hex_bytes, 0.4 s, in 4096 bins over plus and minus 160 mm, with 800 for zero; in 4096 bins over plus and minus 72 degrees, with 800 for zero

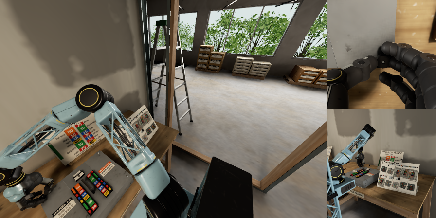R -663 722 226, 0 100 0, -59 0 -81, 19, tips 0 -19 175, 30 9 174, 0 24 179, -30 7 174. Base. Camera 836, 0 56 83, 100 0 0

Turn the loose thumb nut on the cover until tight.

8097FC800805806C40F908008157FE8007EF7FE8007E77F3800800800800800800
